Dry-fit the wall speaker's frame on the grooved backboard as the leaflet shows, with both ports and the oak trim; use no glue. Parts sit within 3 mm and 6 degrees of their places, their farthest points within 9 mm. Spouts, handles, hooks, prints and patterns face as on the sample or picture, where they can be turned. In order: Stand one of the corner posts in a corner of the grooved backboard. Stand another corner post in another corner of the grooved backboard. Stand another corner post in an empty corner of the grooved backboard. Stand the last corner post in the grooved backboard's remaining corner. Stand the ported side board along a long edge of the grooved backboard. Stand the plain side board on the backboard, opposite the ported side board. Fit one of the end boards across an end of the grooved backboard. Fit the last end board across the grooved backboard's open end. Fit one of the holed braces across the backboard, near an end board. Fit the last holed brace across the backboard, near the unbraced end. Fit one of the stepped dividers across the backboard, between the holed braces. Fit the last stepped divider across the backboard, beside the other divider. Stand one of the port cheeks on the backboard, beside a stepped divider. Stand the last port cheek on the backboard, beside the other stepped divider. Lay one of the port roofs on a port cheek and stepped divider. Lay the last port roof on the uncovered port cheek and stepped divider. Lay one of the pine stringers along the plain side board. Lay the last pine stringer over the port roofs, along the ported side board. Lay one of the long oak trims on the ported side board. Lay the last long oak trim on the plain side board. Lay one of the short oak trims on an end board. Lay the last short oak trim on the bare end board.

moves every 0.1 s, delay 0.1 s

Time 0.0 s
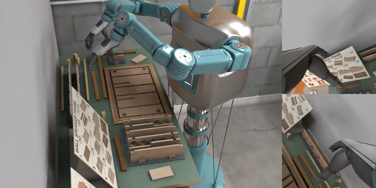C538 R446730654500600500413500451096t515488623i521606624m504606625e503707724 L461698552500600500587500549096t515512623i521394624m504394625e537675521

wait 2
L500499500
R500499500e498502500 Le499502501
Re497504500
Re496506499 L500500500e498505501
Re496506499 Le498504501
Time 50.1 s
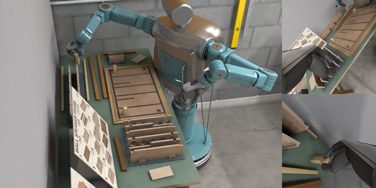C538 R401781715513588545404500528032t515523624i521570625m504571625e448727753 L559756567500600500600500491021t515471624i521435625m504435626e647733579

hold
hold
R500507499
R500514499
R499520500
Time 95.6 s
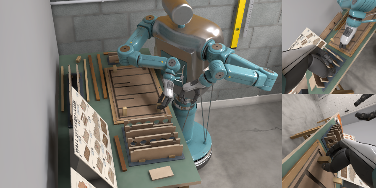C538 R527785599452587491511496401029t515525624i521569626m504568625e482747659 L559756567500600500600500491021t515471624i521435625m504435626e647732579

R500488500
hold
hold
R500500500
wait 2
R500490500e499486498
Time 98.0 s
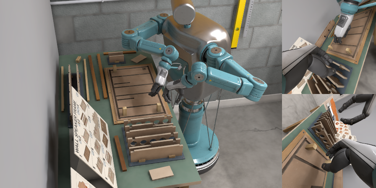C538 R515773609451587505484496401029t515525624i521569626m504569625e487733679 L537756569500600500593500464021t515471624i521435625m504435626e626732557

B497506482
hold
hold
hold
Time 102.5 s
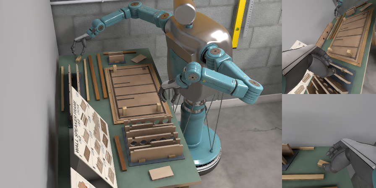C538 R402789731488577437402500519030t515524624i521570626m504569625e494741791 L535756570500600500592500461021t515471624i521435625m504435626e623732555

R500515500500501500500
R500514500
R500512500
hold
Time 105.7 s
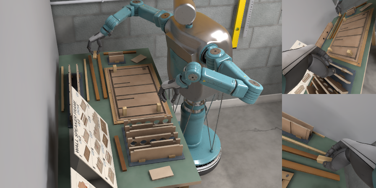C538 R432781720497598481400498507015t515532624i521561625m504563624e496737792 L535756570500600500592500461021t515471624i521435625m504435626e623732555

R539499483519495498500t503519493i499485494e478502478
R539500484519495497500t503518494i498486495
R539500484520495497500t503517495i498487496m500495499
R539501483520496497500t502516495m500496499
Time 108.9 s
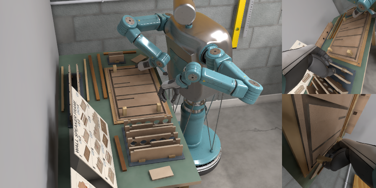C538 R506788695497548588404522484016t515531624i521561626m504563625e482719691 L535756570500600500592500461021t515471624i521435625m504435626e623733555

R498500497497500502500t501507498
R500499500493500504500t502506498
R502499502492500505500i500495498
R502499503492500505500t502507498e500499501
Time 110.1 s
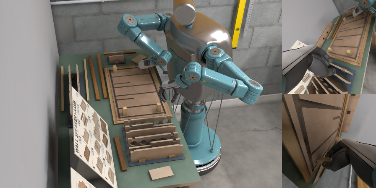C538 R506789695492558581402512482016t515530624i521561625m504563625e482718691 L535756570500600500592500461021t515471624i521435625m504435626e623732555

R500497500t502508498
R500495500t502510498i500493498
R500494500t502511497i500492498m500498499
R500493500t502512497i499491497m500497499
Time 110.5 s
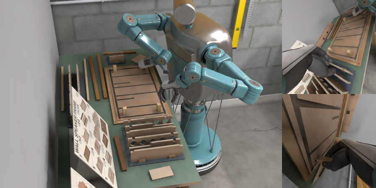C538 R506787695492558581402512482016t516531624i521561626m504563625e482717692 L535756570500600500592500461021t515471624i521435625m504435626e623732555

R500493500t501511497i499491497
R500495500t501510497
hold
Ri500492498m500498500
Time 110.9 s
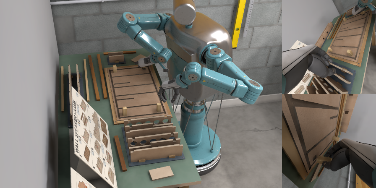C538 R506785695492558581402512482016t516531624i521561625m504562625e482715692 L535756570500600500592500461021t515471624i521435625m504435626e623732555

hold
Rt501510498
Rt501509498m500498499
Rt501508498i499493498
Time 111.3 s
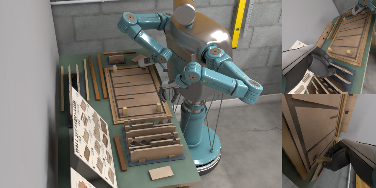C538 R506785695492558581402512482016t516531624i521561626m504563625e482715692 L535756570500600500592500461021t515471624i521435625m504435626e623732555

Rt501507498i499494498m500499499
Rt501506498i500495498
Rt501505499
R498500499t501507498 B499500500
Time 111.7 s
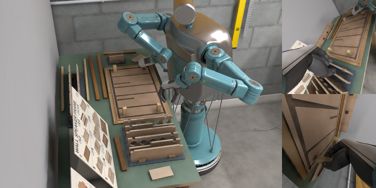C538 R506785695492558581402512482017t516530624i521561625m504563625e482715692 L535756570500600500592500461021t515471624i521435625m504435626e623732555

R497500498t501510498i499493498 B497500500
R495500497t501512497i499492498m500498500 B494500500
R493500496m500498499e499495503 B492500500
R491500496t501510497 B490500500
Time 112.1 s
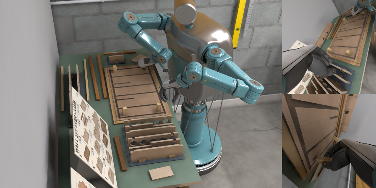C538 R506785695493557581402512482016t516531624i521561626m504563625e484715694 L537756571500600500592500461021t515471624i521435625m504435626e625732556

R489500495t501509497i500492497m500498499 B489500500
R488500494t501508498i500493498 B487500500
R487499493 B486500500
R486499493t501509498 B485500500
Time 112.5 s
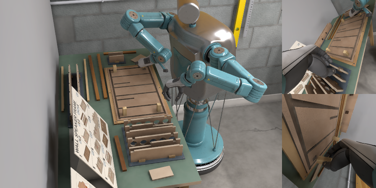C538 R506785695493557582402512483016t516531624i521561626m504563625e488714699 L542756574500600500592500461021t515471624i521435625m504435626e630732558

R486500493 B485500501
R485501492 B485500501
R486500492 B485500500
R486500493t501508498 B485500500
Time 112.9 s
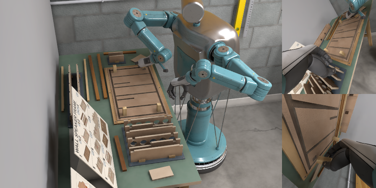C538 R506785694493557582402512483016t516531624i521561626m504563625e493713703 L548756576500600500592500461021t515471624i521435625m504435626e636732562

R487500494 B486500500
R489500494m500499500 B488500500
R490500495 B489500500
R491500496 B491500500
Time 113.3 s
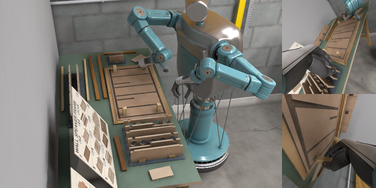C538 R506785694492557581402512482016t516531624i521561626m504563625e497713707 L553756579500600500592500461021t515471624i521435625m504435626e641732564

R493500497t501507498 B493500500
R495500497i499494498 B495500500
R497500498
hold
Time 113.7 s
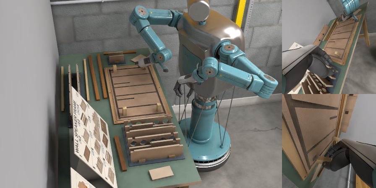C538 R506785694492558581402512482016t516530624i521561626m504563625e499713709 L555756580500600500592500461021t515471624i521435625m504435626e643732565

hold
Rt501509498i500493498m500498499
hold
hold
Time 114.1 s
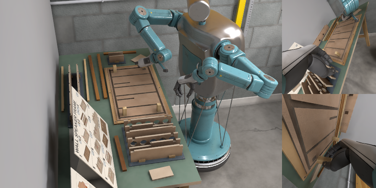C538 R506785694492558581402512482016t516531624i521561626m504563625e499713709 L555756580500600500592500461021t515471624i521435625m504435626e643732565

hold
R503504501503496499500e504498494
R505508503505492498500e509495488
R504509502504494498500e508497489
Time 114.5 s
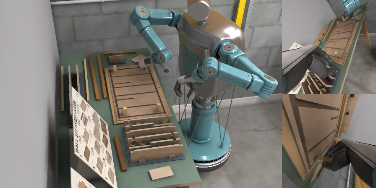C538 R507786695490555583403513479016t516531624i521561626m504563625e499713708 L555756580500600500592500461021t515471624i521435625m504435626e643732565

R501508500502498498500
R498505497501500499500
R497502495500500500500t501508498m500499500
R498499497497500502500
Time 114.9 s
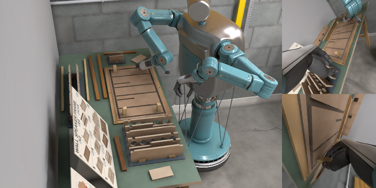C538 R506788694488553584404516476016t516531624i521561626m504563625e501713705 L555756580500600500592500461021t515471624i521435625m504435626e643733565

R500499500493500504500i500494498
R502499503492500505500t501507498
R503499503492500506500
R502500503492500506500
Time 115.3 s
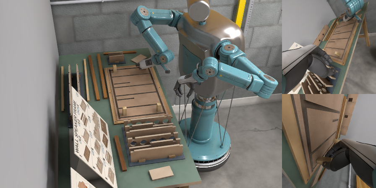C538 R507788695484560578403507475016t515530624i521561626m504563625e501711706 L555756580500600500592500461021t515471624i521435625m504435626e643733565

R502500503492500506500
R502500503492500505500t502509498i499493498m500498499e503492500
R503500504491500505500e505490497
R503500505490500507500t503510498e509488495
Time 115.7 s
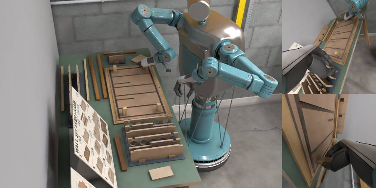C538 R507788695479567572403498475016t515530624i521561626m504563625e502710706 L555756580500600500592500461021t515471624i521435625m504435626e643732565

R503501505490500507500e508490495
R502501503497500502500t502509498e504497497
R500502501505500497500t502510497i500492497
R499501500506500496500t501508498i500493498
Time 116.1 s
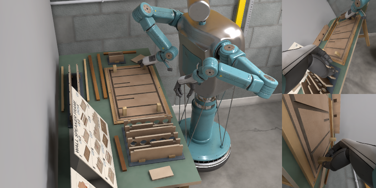C538 R508789697476570567404491475016t516531624i520561626m504563625e504706704 L555756580500600500592500461021t515471624i521435625m504435626e643732565

R500501500t501507498
Rt500509498
Rt500507498
Rt500508498
Rt500509497i500491497
Rt500510497
hold
Rt500512497i500490497m500497499
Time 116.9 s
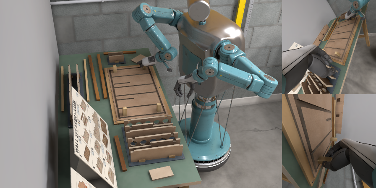C538 R508789697477569569404493474016t516531624i521561626m504563625e504707704 L555756580500600500592500461021t515471624i521435625m504435626e643732565

Rt501513496i500489496
R500502501
R500503501
R500504501
hold
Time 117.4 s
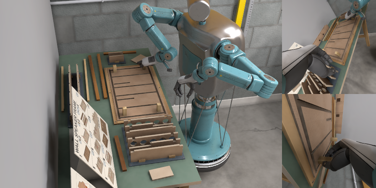C538 R508789697477569569404493474015t516532624i522561625m504563625e504707704 L555756580500600500592500461021t515471624i521435625m504435626e643732565

Rt501513496i499488496m500496499
Rt502514496
hold
Rm500495498
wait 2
R500501501
R500500500t501510497i499491497m500497499
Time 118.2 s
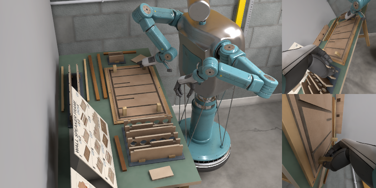C538 R508789696477569569404493474015t515532624i521561625m504563625e504707704 L555756580500600500592500461021t515471624i521435625m504435626e643732565

Rt500503499i500497499m500499500
Rt500499500i500501500m500501500
Rt500499500i500501500m500501500
Rt500499500i500502500m500502500
Rt500498500i500502500m500503500
Rt500495500i500506500m500505500
Ri500505500m500503500
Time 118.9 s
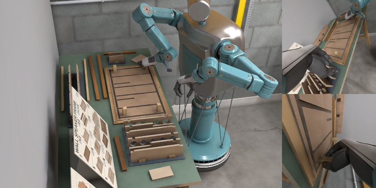C538 R508789696477569569404494474023t515528624i521566626m504567625e504707704 L555756580500600500592500461021t515471624i521435625m504435626e643732565

hold
hold
R500498500
R500492500
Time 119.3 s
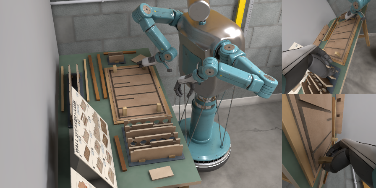C538 R508789696477569569404494474029t515525624i521569626m504568625e504707704 L555756580500600500592500461021t515471624i521435625m504435626e643732565

R500484500
R500480500
R500481500
R500488500
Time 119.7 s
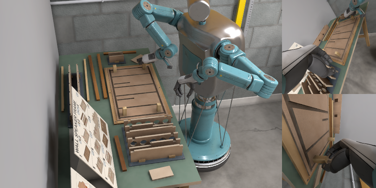C538 R508782696477569569404494474029t515525624i521569626m504568625e504702708 L555756580500600500592500461021t515471624i521435625m504435626e643732565

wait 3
R500500500
hold
hold
R500491500500499499500
R500482500499498498500t500498501i500501500m500502500e505481512
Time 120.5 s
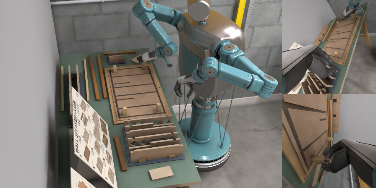C538 R508781696477569569404494474029t515525624i521569626m504568625e504701708 L555756580500600500592500461021t515471624i521435625m504435626e643732565

R500483501497495494500e503478521
R500490501495491490500t500499500
R499495502495488487500
R499498502495488487500
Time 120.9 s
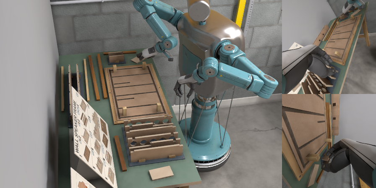C538 R508775696478573564405500468032t515523625i521570626m504570625e505694716 L555756580500600500592500461021t515471624i521435625m504435626e643733565

R499499502494488487500
R499499501494488486500
R499499502494488486500
R499499502495488486500
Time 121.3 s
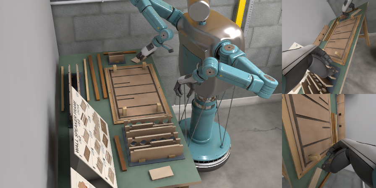C538 R508775697484583553416516449032t515523624i521570626m504570625e499695738 L555756580500600500592500461021t515471624i521435625m504435626e643733565

R499498502495487487500
R499499501494488486500
R499499502494488486500
R499499502494488486500
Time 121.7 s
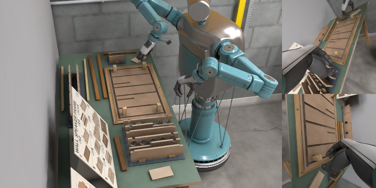C538 R508775697492589544431527433032t515523624i521570626m504570625e496700756 L555756580500600500592500461021t515471624i521435625m504435626e643733565

R499499501494488487500
R498500501494488487500
R498499501495488486500
R499499502495487486500
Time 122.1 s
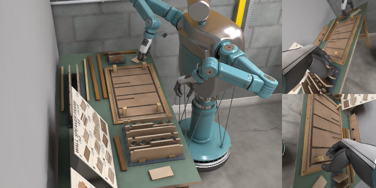C538 R508774697501593537447532421032t515523624i521570626m504570625e497706767 L555756580500600500592500461021t515471624i521435625m504435626e643733565

R499500502494487486500
R498500501494488487500e504514519
R498500501494488487500
R498500501495488487500
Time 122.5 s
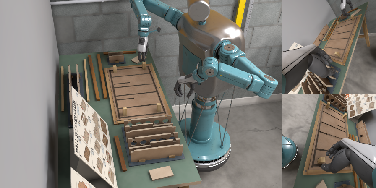C538 R508774698515594530471533410032t515523624i521570626m504570625e498714778 L555756580500600500592500461021t515471624i521435625m504435626e643732565

R498500501495487486500
R498499501494487486500
R499500501494488486500
R499500501494488487500
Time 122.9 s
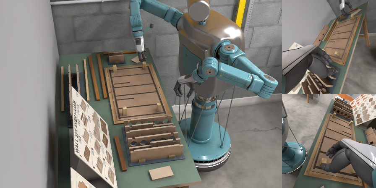C538 R508774698529592526494529404032t515523624i521570626m504570625e498720780 L555756580500600500592500461021t515471624i521435625m504435626e643732565

R498500501494488487500
R498502500495489488500
R499509500497492492500
R500515500498495496500
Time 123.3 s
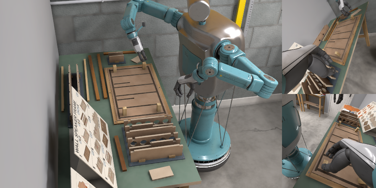C538 R508774698541588525514521403032t515523624i521570626m504570625e496725779 L555756580500600500592500461021t515471624i521435625m504435626e643732565

R500511501
R500505500
R500501500
hold
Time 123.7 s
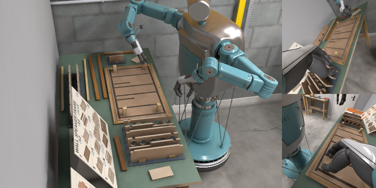C538 R508778698542587525517519403032t515523624i521570626m504570625e496726779 L555756580500600500592500461021t515471624i521435625m504435626e643732565

hold
R500500500500498499500
R500500500500496498500
R499500500500495498500
R499499500500495499500e497498493
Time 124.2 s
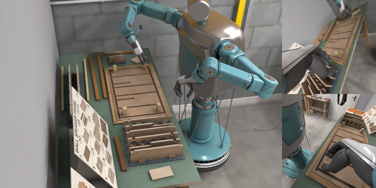C538 R508778698542587526521519404032t515523624i521570626m504570625e495727777 L555756580500600500592500461021t515471624i521435625m504435626e643732565

R500499500500497499500
R500500500
hold
hold
